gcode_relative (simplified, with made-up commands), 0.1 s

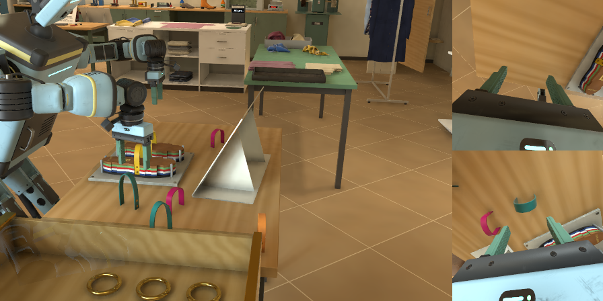R 497 -272 130, 0 0 -100, -95 32 0, 76. L 401 348 158, 1 -1 -100, 2 -100 1, 81. Base. Camera 902 -1458 636, -11 93 -35, 99 12 2

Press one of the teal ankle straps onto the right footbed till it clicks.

T1 G91 G1 X-2.0 Y-6.3 Z-12.6 A0.2 B0.0 C0.4 S76.0
